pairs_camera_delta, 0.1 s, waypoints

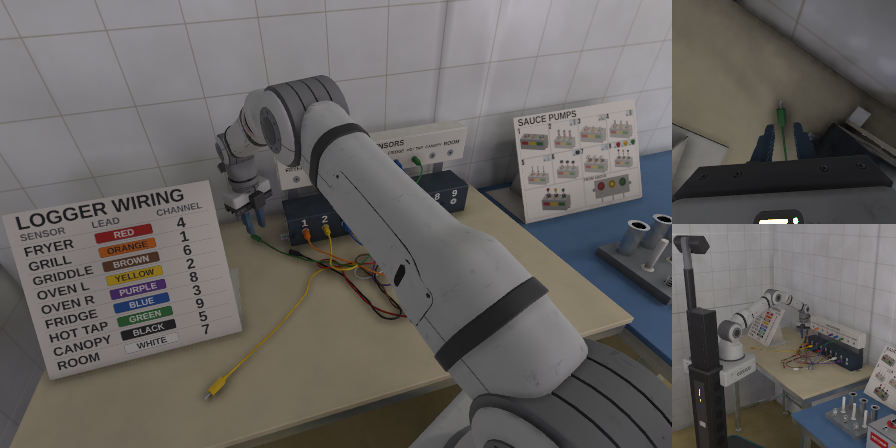R -208 5 902, 6 78 62, 63 -51 59, 27. Base. Camera 568, -5 -81 -58

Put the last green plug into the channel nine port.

position x=-3 y=+10 z=+9 rotation rx=+0.9 ry=+0.6 rz=-0.9 | base forward=+0 left=+0 turn_left=+0.0
